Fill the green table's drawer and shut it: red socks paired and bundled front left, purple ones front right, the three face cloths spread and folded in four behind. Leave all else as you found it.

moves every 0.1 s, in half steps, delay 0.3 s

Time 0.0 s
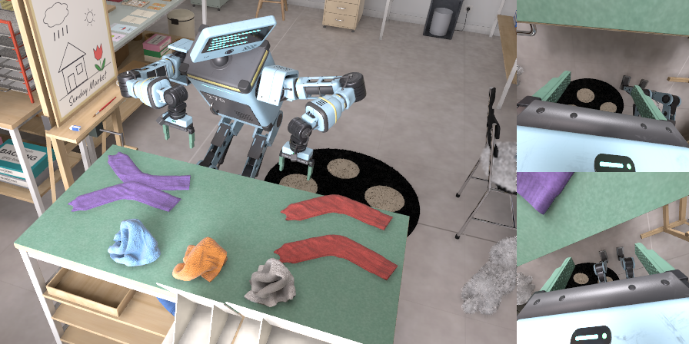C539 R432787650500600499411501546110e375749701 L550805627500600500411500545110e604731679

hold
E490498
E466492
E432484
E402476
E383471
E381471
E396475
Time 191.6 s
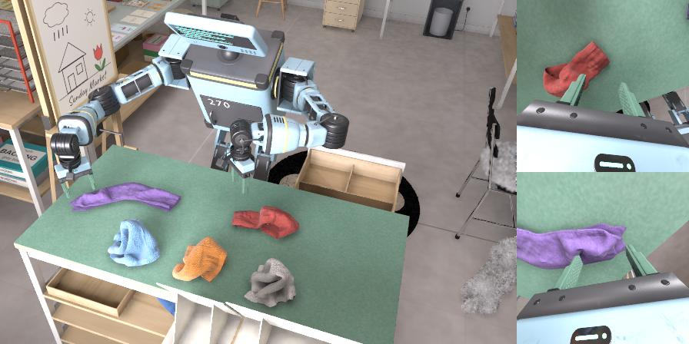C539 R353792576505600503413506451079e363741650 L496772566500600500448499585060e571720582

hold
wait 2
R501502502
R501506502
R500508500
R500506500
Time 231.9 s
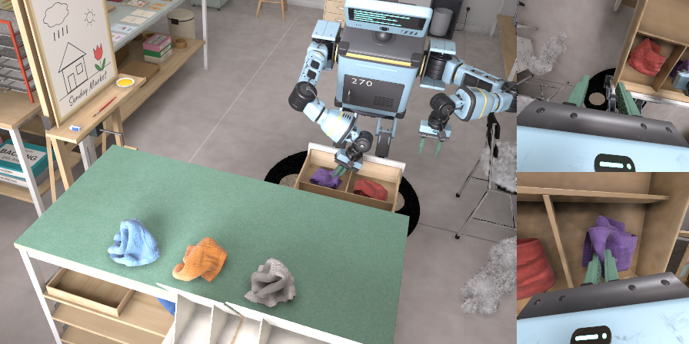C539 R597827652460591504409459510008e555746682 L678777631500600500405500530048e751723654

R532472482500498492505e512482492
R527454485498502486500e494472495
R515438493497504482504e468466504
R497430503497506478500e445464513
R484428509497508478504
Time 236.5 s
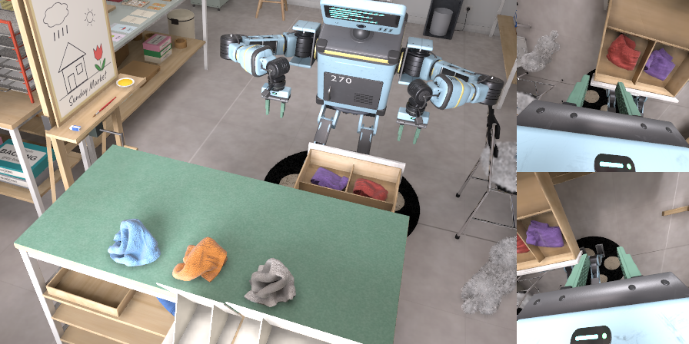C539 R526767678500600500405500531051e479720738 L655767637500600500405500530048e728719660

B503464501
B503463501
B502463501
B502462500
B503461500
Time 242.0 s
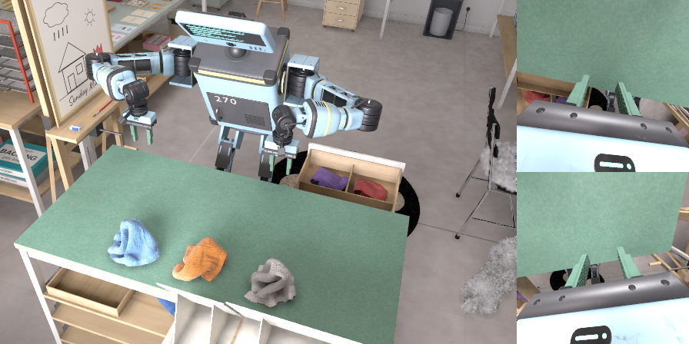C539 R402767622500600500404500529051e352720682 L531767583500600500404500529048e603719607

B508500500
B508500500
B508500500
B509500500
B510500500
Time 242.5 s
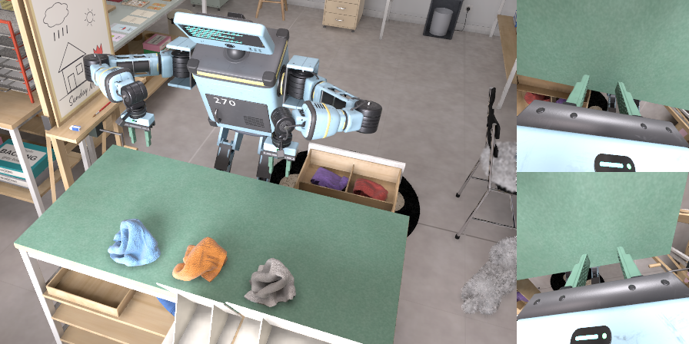C539 R401767619500600500404500529051e351720679 L530767579500600500404500529048e602719604

B510499500
B510499500
B510500500
B510500500
B511500500
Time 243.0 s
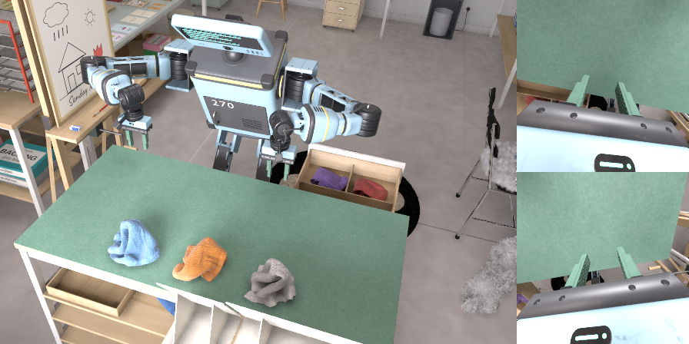C539 R399767614500600500404500529051e350720674 L528767574500600500404500529048e600719599

B511500500
B511500500
B510500500
B509500500
B509500500
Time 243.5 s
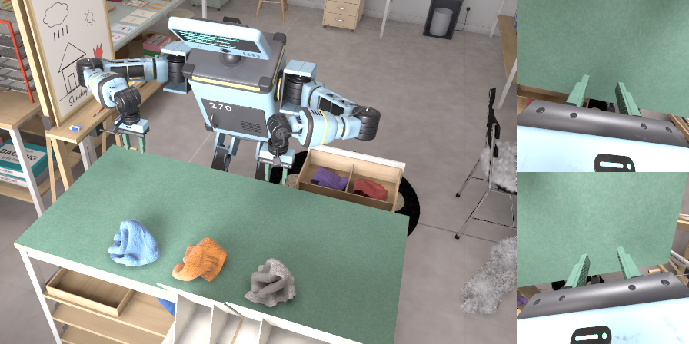C539 R397767608500600500404500529051e348720668 L526767569500600500404500529048e599719594

B509499500
B509499500
B508500500
B508500500
B507500500
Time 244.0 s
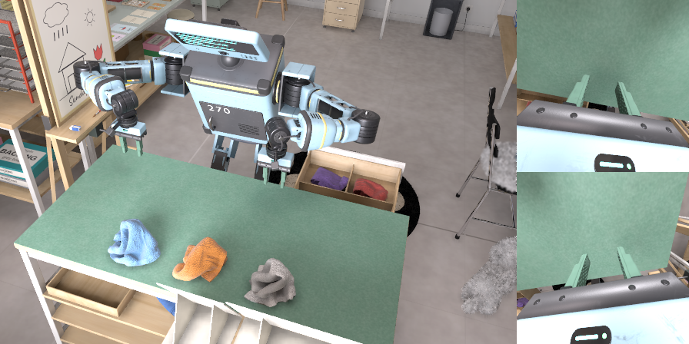C539 R396767603500600500404500529051e346720663 L525767564500600500404500529048e597719589

B506500500
B505500500
B504500500
B504500500
hold
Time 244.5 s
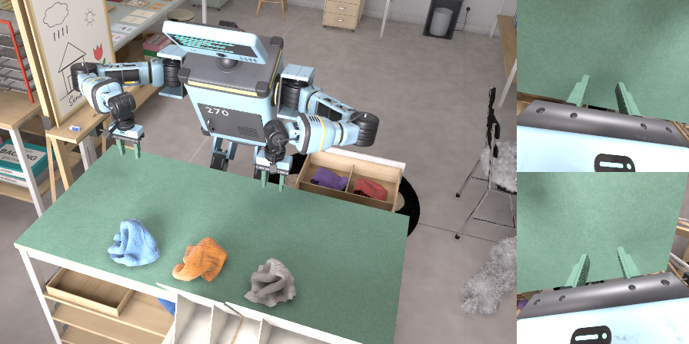C539 R394767599500600500404500529051e345720659 L524767560500600500404500529048e596719585

B502500500
hold
hold
hold
hold
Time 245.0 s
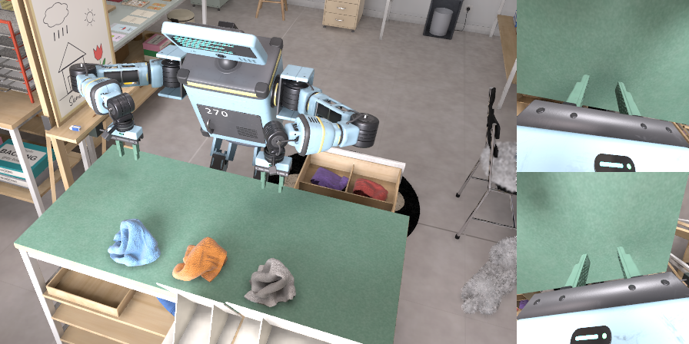C539 R394767598500600500404500529051e345720657 L523767559500600500404500529048e595719583

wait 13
R499508488496494499497
R499516473489488499500
R498524457485482500497
R498530444481478499496
R499534440479476498500
R498532442477476498500
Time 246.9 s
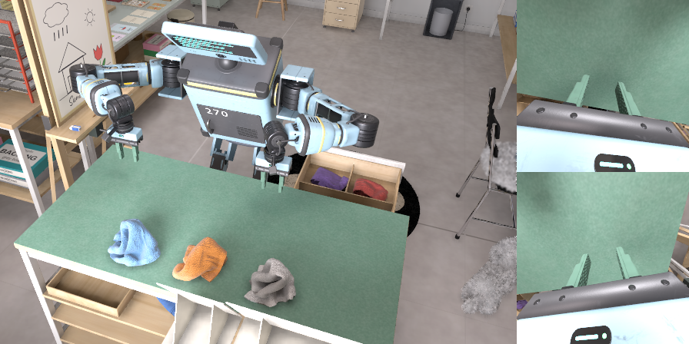C539 R394768596500600498403501526048e345721657 L523767559500600500404500529048e595719583

R498532442477476498500
R499532440479476500496
R499532440479476500500e504514491
R500532442477474498497e503516495
R498532442477474498500e504518493
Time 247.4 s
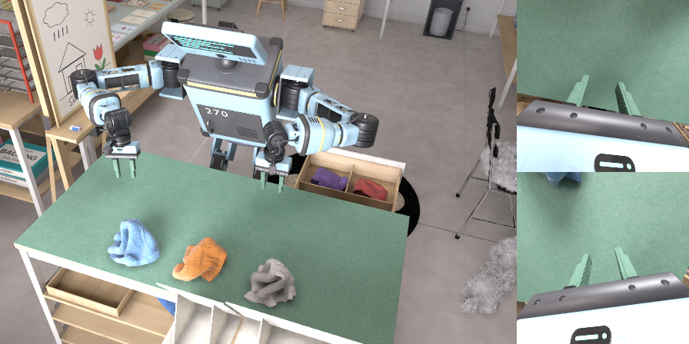C539 R394778579504597478400505502044e345726655 L523767559500600500404500529048e595719583

R498532442479476498500
R500532442479476498500
R501528446479476498497
R501522454481482499500
R499516469487488499500
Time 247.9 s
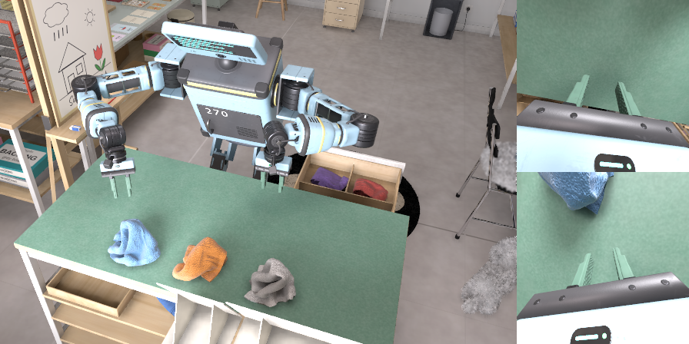C539 R393787563513591461403503477037e347731652 L523767559500600500404500529048e595719583

R500510485494492500500
hold
hold
R500498500
hold
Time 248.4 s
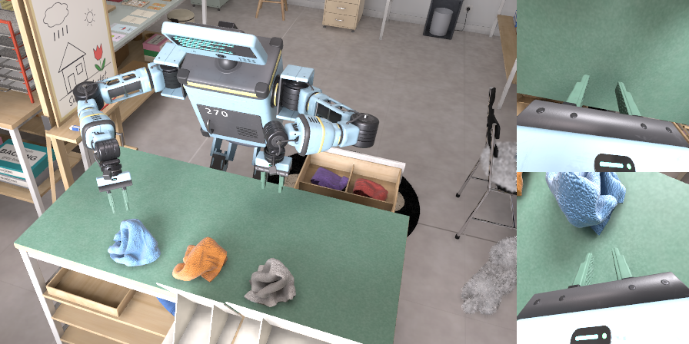C539 R394792552520585451408500462034e349736649 L523767559500600500404500529048e595719583

hold
R503506495498502501500
R507512490496502499497
R510518485495504497500
R512520478493504498497
R514518475493504496500
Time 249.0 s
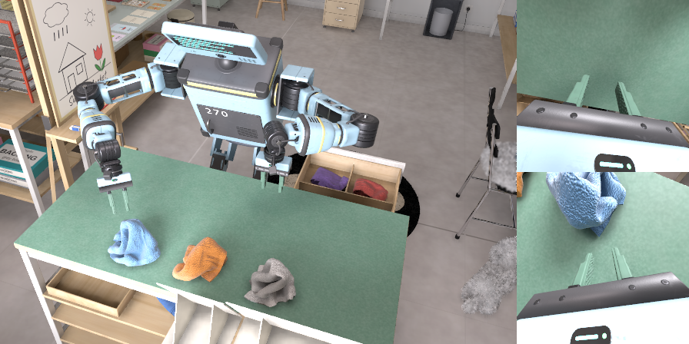C539 R394793552520584450407500462034e349736649 L523767559500600500404500529048e595719583

R513514473493506496500
R511512474493504498500
R513508473494502500500
R511506472496502499500e514498475
R512504469e516500475
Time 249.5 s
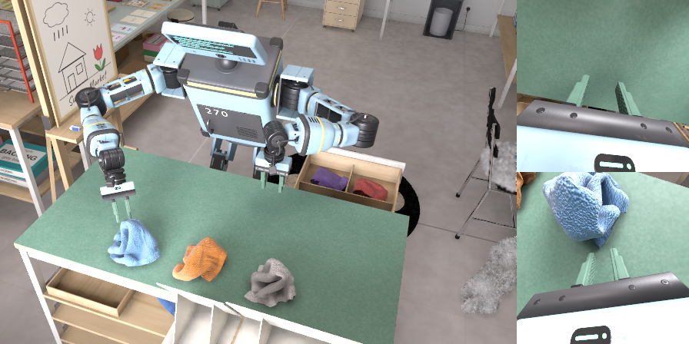C539 R397797546520581445406500466028e351740645 L523767559500600500404500529048e595719583

R510502468e517504474
R510504470
R507500475500500500497
R505498482
hold
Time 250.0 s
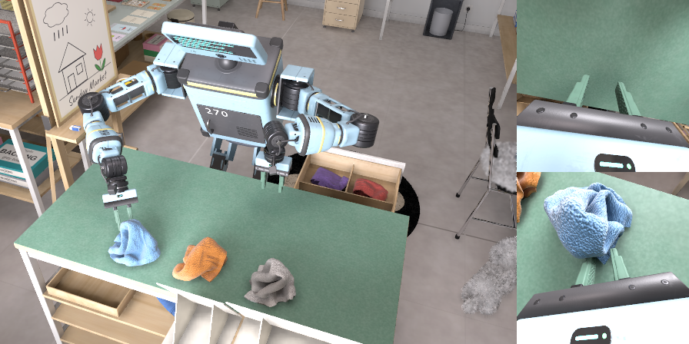C539 R401799537521579442406500467028e355742639 L523767559500600500404500529048e595719583

R499500498
hold
hold
R500500500500500500503
R500500500500500500503
R500500500500500500497
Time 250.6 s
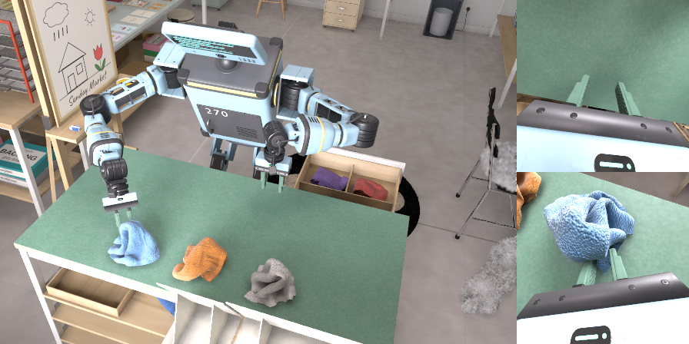C539 R402799534520579442406500467025e358742635 L523767559500600500404500529048e595719583

hold
hold
R500502500
R500504500
R500506500
R500506500500500500503
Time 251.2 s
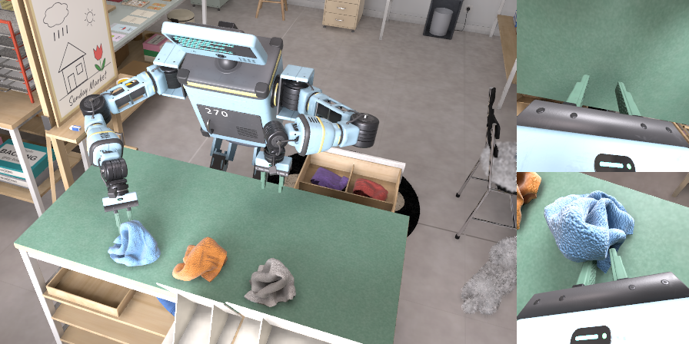C539 R402799534520579442406500467025e358742635 L523767559500600500404500529048e595719583

R502506499
R502506499
R500506500500500500497
R500506500
R500506500
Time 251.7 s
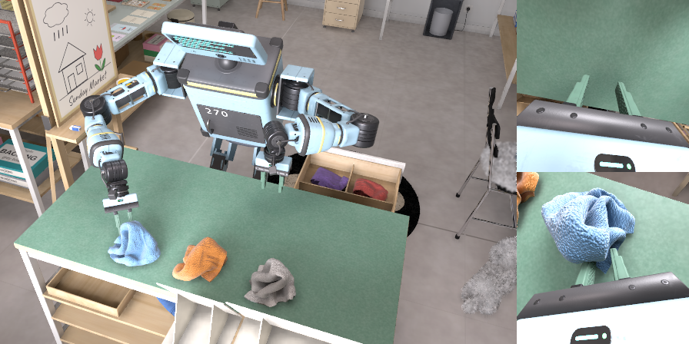C539 R402801534520579442406500467028e358743635 L523767559500600500404500529048e595719583

R500506500
R500506500500500500493
R500506500
R500506500
hold
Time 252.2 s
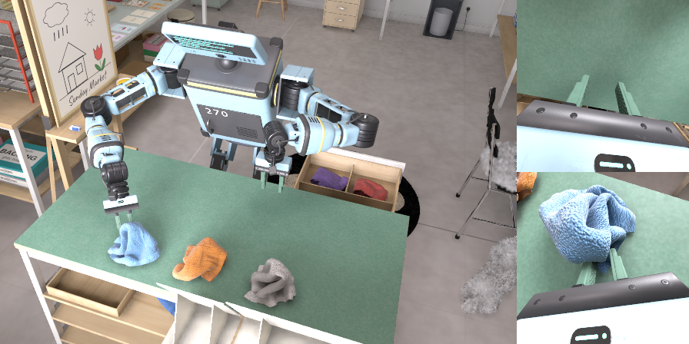C539 R402802534520579442406500467019e358744635 L523767559500600500404500529048e595719583

R500508500500500500494
hold
hold
hold
R499506502502500501495
hold
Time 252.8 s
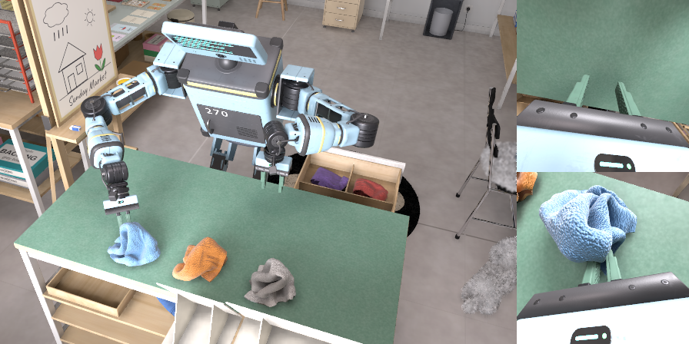C539 R402802534521578441406500467012e358744635 L523767559500600500404500529048e595719583

R500508500
hold
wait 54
R492506521
R482502545502500499500
R478490561
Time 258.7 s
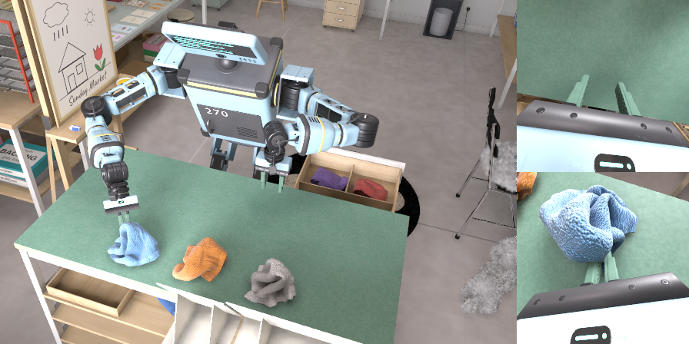C539 R402802534520579441406500467008e358744635 L523767559500600500404500529048e595719583

R483476565502500499500
R496456557
R505438546498498499500
R509422539e478464533
R509412533498498499500e481458528
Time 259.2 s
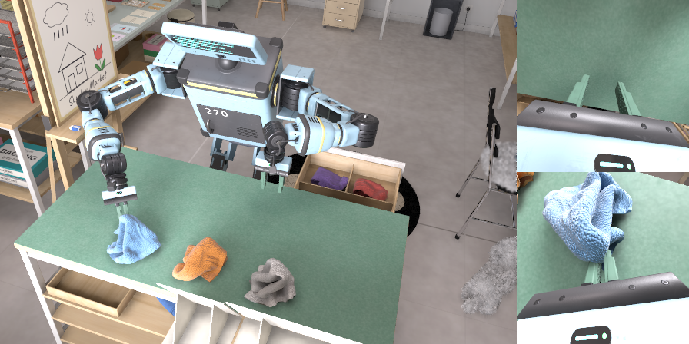C539 R398800545520579442406500467007e351742645 L523767559500600500404500529048e595719583

R510410528498498499500
R512412526498496499500
R517414522497494497500
R520416517495492497500
R525418514495492497500
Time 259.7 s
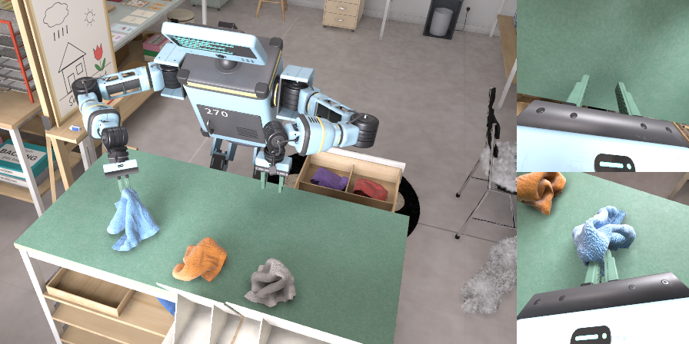C539 R400778556522577440406500466007e346733655 L523767559500600500404500529048e595719583

R528418511495492497500e503468495
R530416510495492497500e505464490
R531416508495492497500e504468491
R531418508495492497500
R529414508495494497500
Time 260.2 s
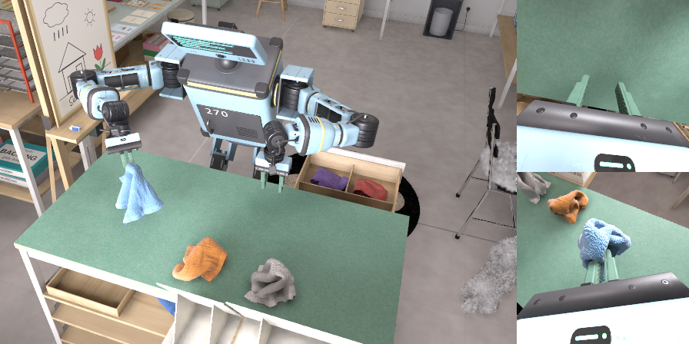C539 R406754561528574439409500459007e345725657 L523767559500600500404500529048e595719583

R528414511495494497500
R530416510495494497500
R529418508495494497500
R529418508495492497500e511466487
R528416509494492495500e512460490
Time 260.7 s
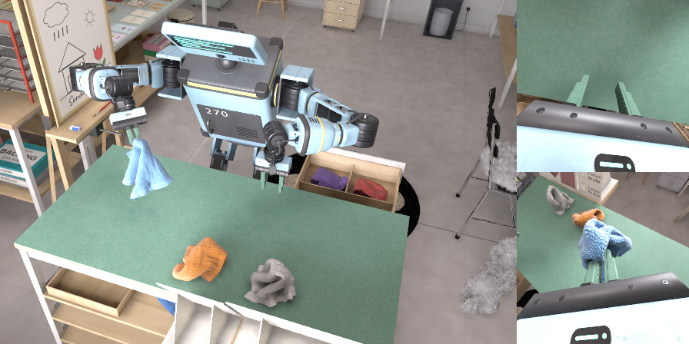C539 R414731564533570437411501454007e346717653 L523767559500600500404500529048e595719583

R529418508494494495500
R524434505495496497500
R518454505496496499500
R507476502
hold
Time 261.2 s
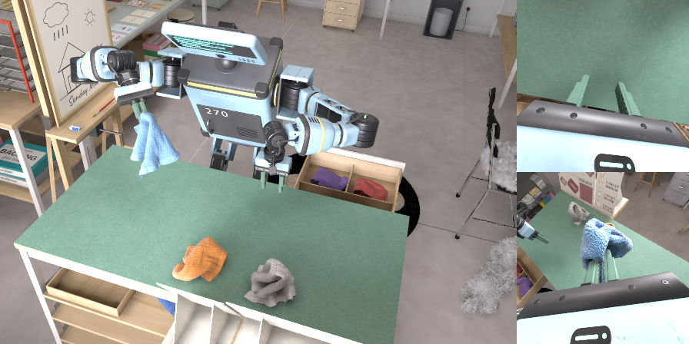C539 R422708566540566436415501448007e350707649 L523767559500600500404500529048e595719583

R500500500
hold
hold
hold
hold
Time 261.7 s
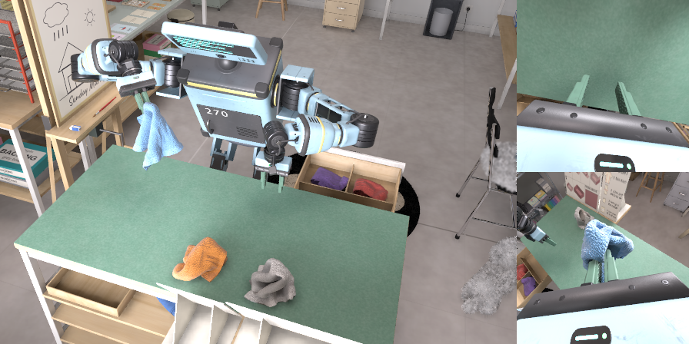C539 R424701567541565436415500447007e352705647 L523767559500600500404500529048e595719583

hold
hold
hold
hold
hold
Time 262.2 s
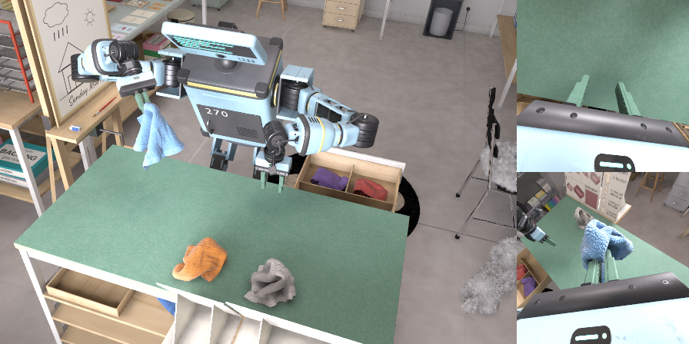C539 R424702567541565436415500447007e352705647 L523767559500600500404500529048e595719583

hold
hold
hold
hold
hold
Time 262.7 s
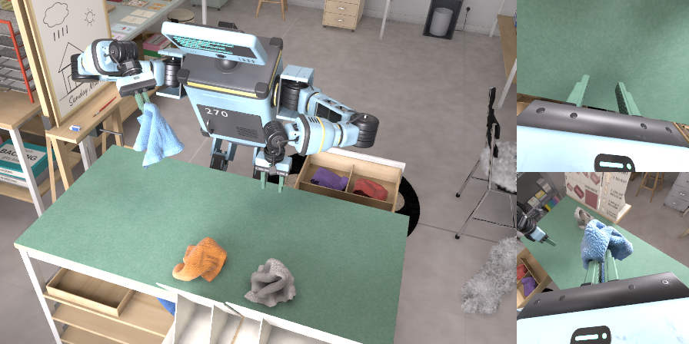C539 R424702567541565436415500447007e352705647 L523767559500600500404500529048e595719583

hold
hold
hold
hold
hold
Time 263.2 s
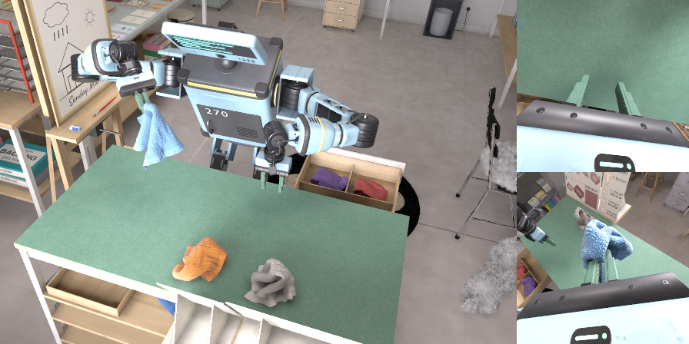C539 R424702567541565436415500447007e352705647 L523767559500600500404500529048e595719583

hold
hold
hold
hold
hold
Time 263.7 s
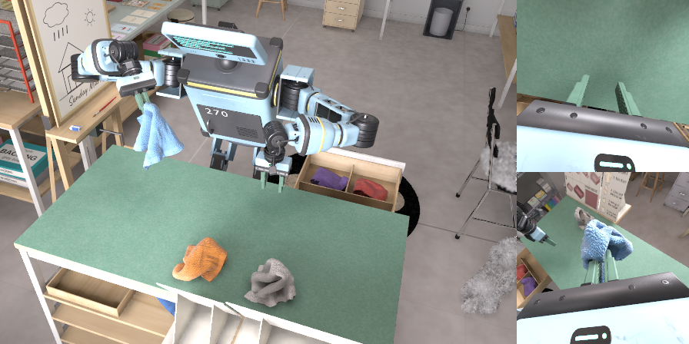C539 R424702567541565436415500447007e352705647 L523767559500600500404500529048e595719583

hold
R500502500505500503500
R499504502512500507500
R499506504520500513500
R499508504523500516500
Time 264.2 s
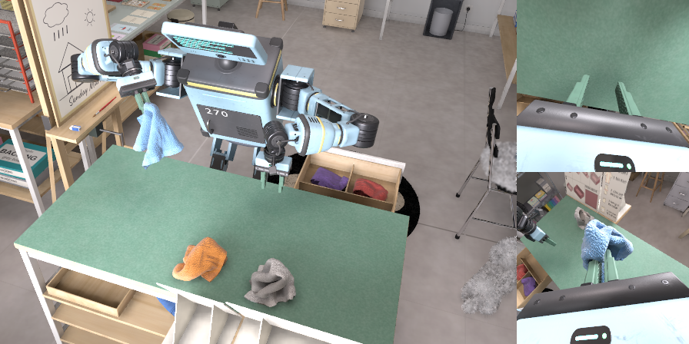C539 R424702567541565436415500447007e352705647 L523767559500600500404500529048e595719583

R499510504526500517500
R497510505528500517500
R497508505526500517500
R497508505526500517500
R498506507525500516500
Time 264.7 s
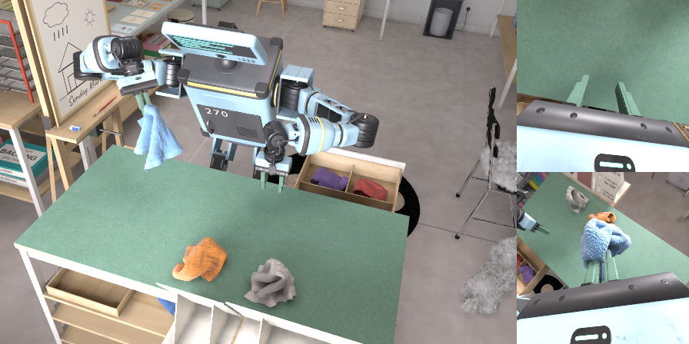C539 R424704568532580449415500447007e357699641 L523767559500600500404500529048e595719583

R498506507525500516500
R497506505526500517500e535474477
R497506505526500517500
R497504505520500513500
R497504503515500510500
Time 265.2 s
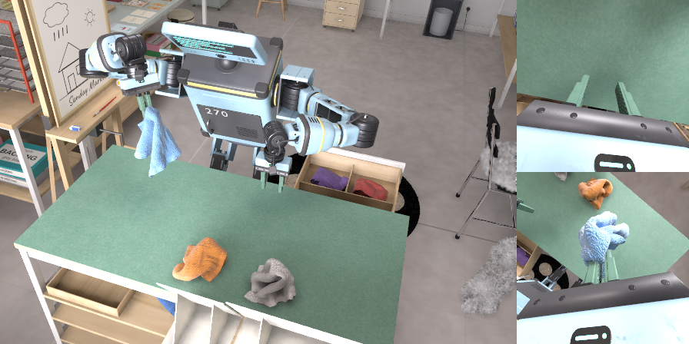C539 R424706569520593469415500447007e366693633 L523767559500600500404500529048e595719583

R499502502
hold
hold
hold
hold
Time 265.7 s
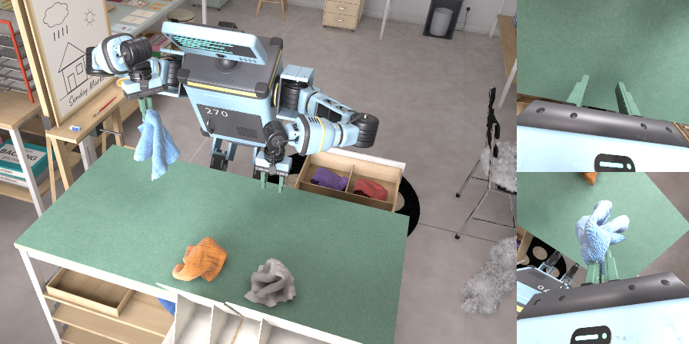C539 R423707571507599488415500447007e373689629 L523767559500600500404500529048e595719583

hold
hold
hold
R499502498500506500500
R501502498500516500500
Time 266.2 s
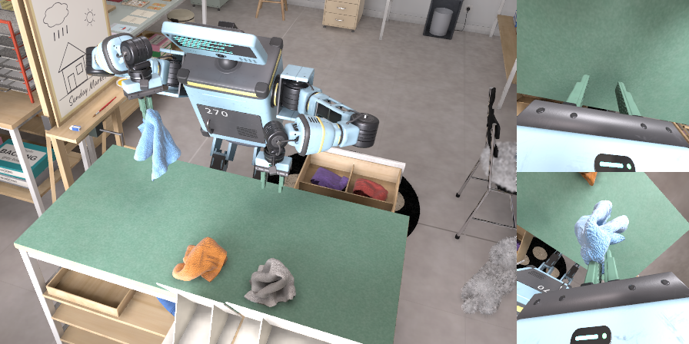C539 R423707571507599488415500447007e373689629 L523767559500600500404500529048e595719583

R503502497500526500500
R503504497500532500500
R503504497500536500500
R501504496498536501500e504488505
R501502496498536501500
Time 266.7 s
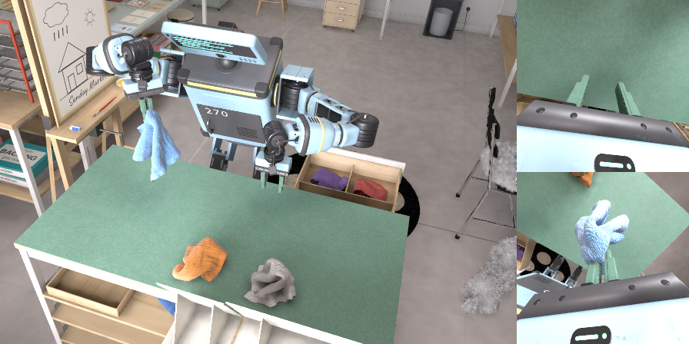C539 R423708570506599487410500457007e373688629 L523767559500600500404500529048e595719583

R503502497500536500500
R503504497500536500500
R503504497498536501500
R503504497498534501500
R503502497500534500500
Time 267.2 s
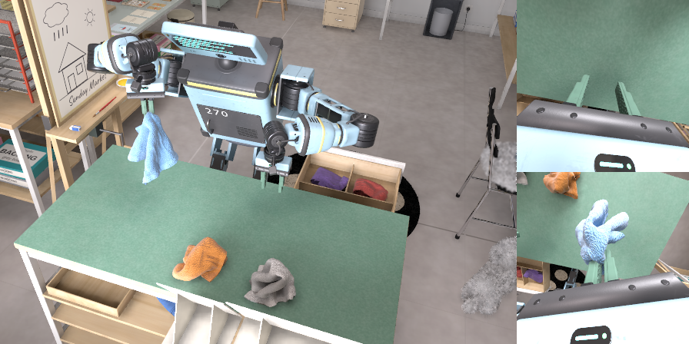C539 R424708569502599485401500486007e375686629 L523767559500600500404500529048e595719583

R503502497500536500500
R501504498501536502500e511486501
R501504498499536502500
R503504497498536501500
R503504497500534500500
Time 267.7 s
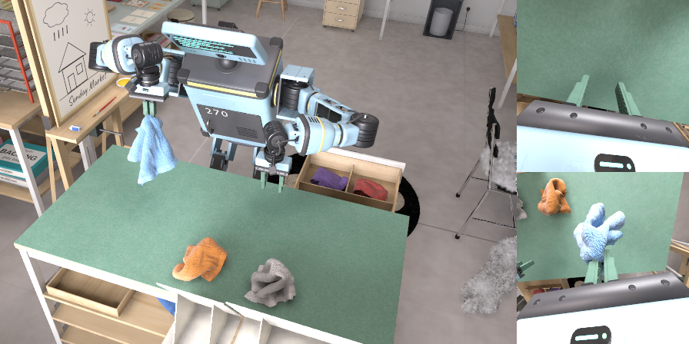C539 R425710568496599485403500524006e377684628 L523767559500600500404500529048e595719583

R503504497500534500500
R503504497498536501500
R501502498498536501500
R502502499500536500500
R504504499500536500500e515488500
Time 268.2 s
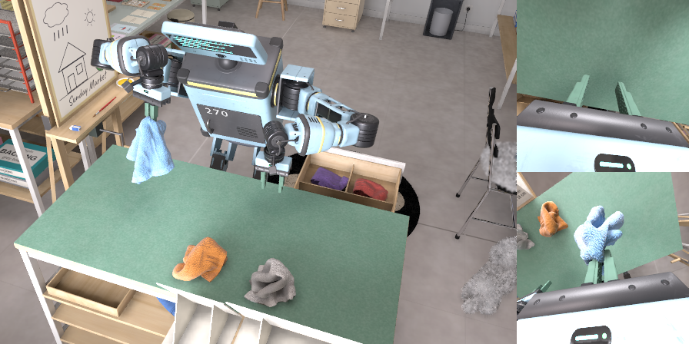C539 R426711568491599487415499552006e380682628 L523767559500600500404500529048e595719583

R503504497498536501500
R503502497498534501500
R504502499500526500500
R502502499500518500500
R500500500500510500500
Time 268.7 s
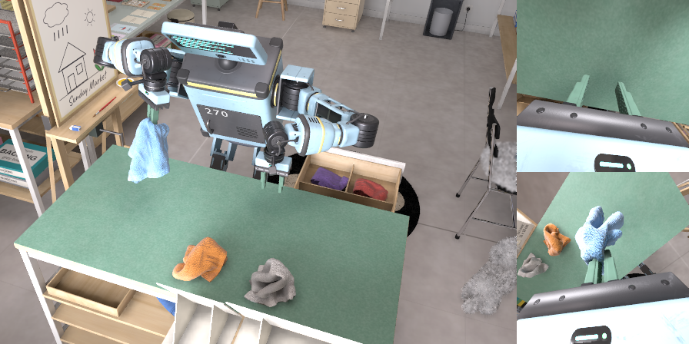C539 R426712567486599490441500580006e383680627 L523767559500600500404500529048e595719583

R500500500
hold
hold
hold
hold
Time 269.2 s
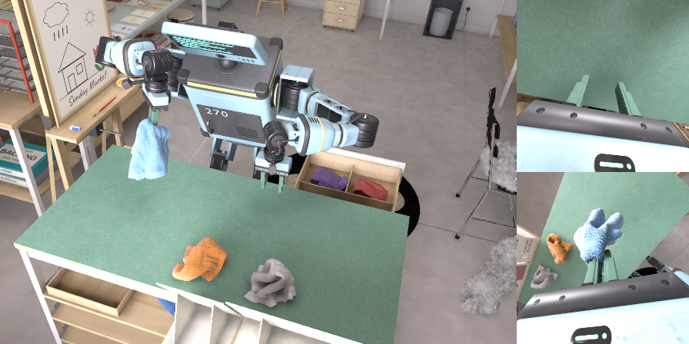C539 R427712567485599492454500589006e385679627 L523767559500600500404500529048e595719583

hold
hold
hold
hold
hold
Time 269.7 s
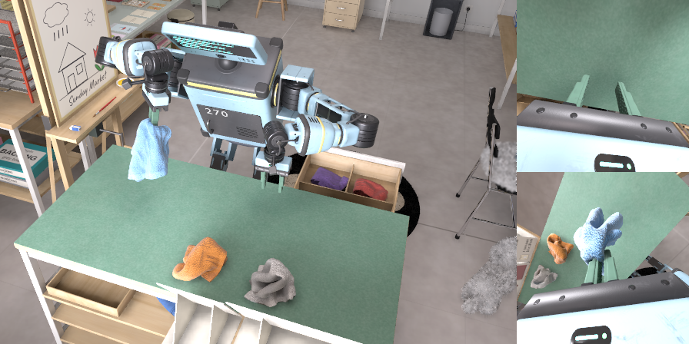C539 R427712567485599492453500588006e385679626 L523767559500600500404500529048e595719583

R499500496500506500500 L485498500493502504500
R500500492500510500500 L470496498485502506500
R499502490500514500500 L453494497478502511500
R498504486498516501500 L441492498473504514500
R497504484498518501500 L437492497469506515500
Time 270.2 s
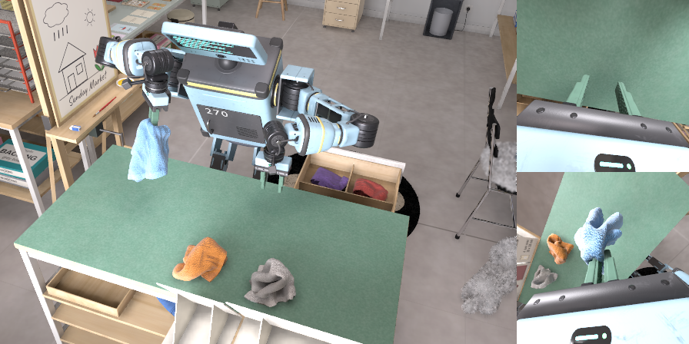C539 R427712566485599492455500589006e385679626 L522767559499600498404499529048e595719583

R499504484501520502500 L435490498469506515500
R499504484501520502500 L435490498469504515500e470496482
R499504484500518500500 L435490498469504515497e465492481
R498502486500518500500 L435488498469504515500
R498504486500520500500 L437488497469504515500
